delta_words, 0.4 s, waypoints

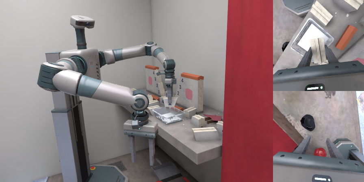R -6 493 768, 0 100 0, -93 0 36, 67. L 217 459 1457, 1 100 -1, 32 0 95, 49. Base. Camera 592, -2 25 97, 100 6 0

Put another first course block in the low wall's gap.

R right 0 L left 17 up 4 away 175 cw 26 close 10 B500500500
